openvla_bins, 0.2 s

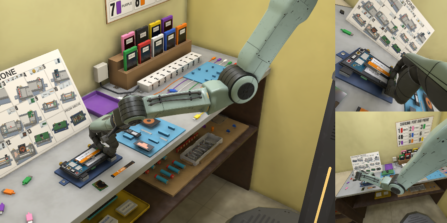R -208 130 1390, -2 78 62, -72 -44 53, 0, tips 23 45 128, 25 67 131, 8 54 76, -13 51 67. Camera 874, 1 -85 -52

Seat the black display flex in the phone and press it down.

128 128 128 128 128 128 1 128 125 130 128 131 129 128 128 128 128 128 128
